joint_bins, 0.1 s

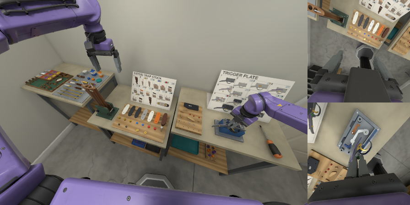R joints 142 72 22 105 76 84 56, 458 -425 981, 0 0 -100, -84 -54 0, 8. L joints 151 25 28 76 0 -106 52, 545 263 1257, 0 0 -100, 0 -100 0, 94. Torso joints 817. Base. Camera 127 7 1529, 64 6 -77, 9 -100 0

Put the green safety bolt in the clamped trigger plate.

125 127 129 127 129 126 129 0 128 128 128 128 128 128 128 255 128 128 128 128
